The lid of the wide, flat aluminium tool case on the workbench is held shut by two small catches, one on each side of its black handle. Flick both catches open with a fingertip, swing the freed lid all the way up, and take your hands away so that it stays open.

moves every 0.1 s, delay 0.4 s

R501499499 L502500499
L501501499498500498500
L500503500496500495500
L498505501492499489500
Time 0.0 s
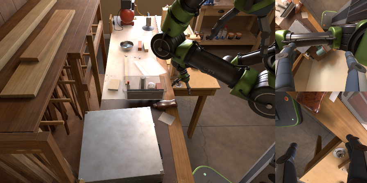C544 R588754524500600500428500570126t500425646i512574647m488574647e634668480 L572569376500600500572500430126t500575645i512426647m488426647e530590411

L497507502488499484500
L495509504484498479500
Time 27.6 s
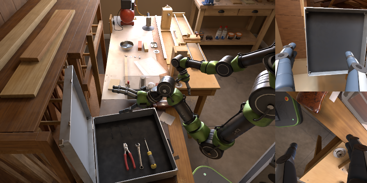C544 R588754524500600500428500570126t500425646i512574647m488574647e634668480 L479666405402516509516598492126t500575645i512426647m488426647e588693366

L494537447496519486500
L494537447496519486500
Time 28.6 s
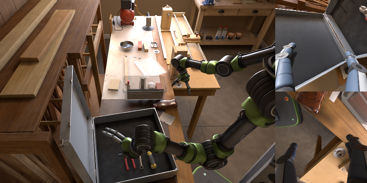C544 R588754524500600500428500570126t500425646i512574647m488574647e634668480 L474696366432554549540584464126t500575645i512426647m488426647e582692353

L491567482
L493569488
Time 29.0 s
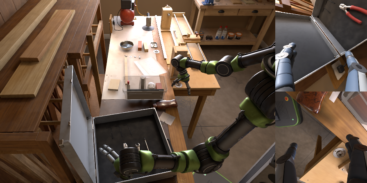C544 R588754524500600500428500570126t500425646i512574647m488574647e634668480 L471711353447563557543578454126t500575645i512426647m488426647e574690348

L500550500
L500536504
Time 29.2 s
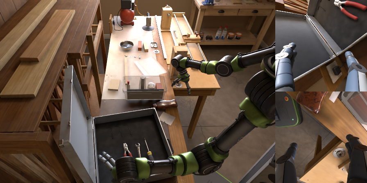C544 R588754524500600500428500570126t500425646i512574647m488574647e634668480 L469722350449564557543577453126t500575645i512426647m488426647e573689347

L500526510
L499516513
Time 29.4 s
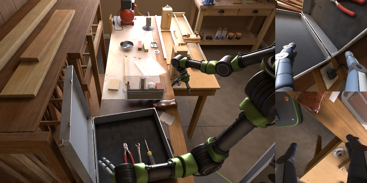C544 R588754524500600500428500570126t500425646i512574647m488574647e634668480 L468732349449564557543577453126t500575645i512426647m488426647e573689346

L499508514
L499503514
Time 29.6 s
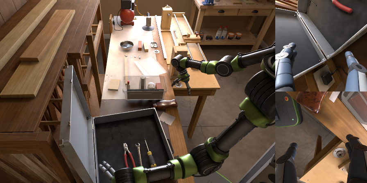C544 R588754524500600500428500570126t500425646i512574647m488574647e634668480 L467740349449564557543577453126t500575645i512426647m488426647e573689346

L499500515
L499499516
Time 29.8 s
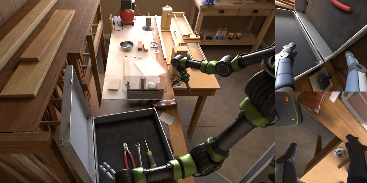C544 R588754524500600500428500570126t500425646i512574647m488574647e634668480 L467744351449564557543577453126t500575645i512426647m488426647e573689347

L499499519
L499500521t500495503
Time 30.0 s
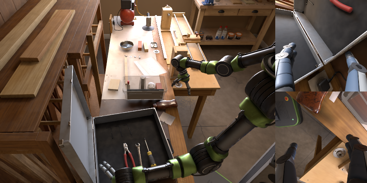C544 R588754524500600500428500570126t500425646i512574647m488574647e634668480 L467746353449564557543577453126t500575645i512426647m488426647e573689347

L499501523t500493504
L499501523t500489505
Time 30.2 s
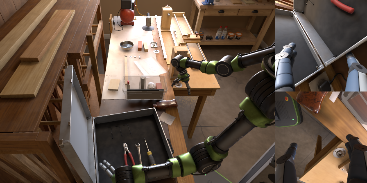C544 R588754524500600500428500570126t500425646i512574647m488574647e634668480 L466746354448565556543576452126t500578644i512426647m488426647e572689348

L499501519t500488505
L499501515t500487505
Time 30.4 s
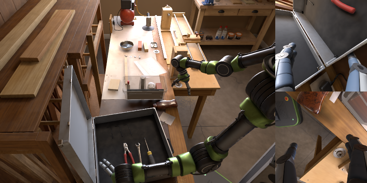C544 R588754523500600500428500569126t500425646i512574647m488574647e633667480 L466745356449565556543576451126t500581642i512426647m488426647e572689348

L500500509t500487505
Lt500487505
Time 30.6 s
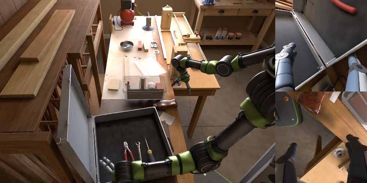C544 R588754524500600500428500570126t500425646i512574647m488574647e633667480 L466745359449566555543575451126t500582643i512426647m488426647e572689349

hold
L501498502t500490504
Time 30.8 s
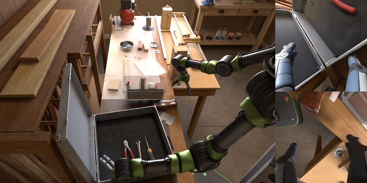C544 R588754524500600500428500570126t500425646i512574647m488574647e634667480 L465746361449566555543575450126t500580643i512426647m488426647e572689350

hold
hold
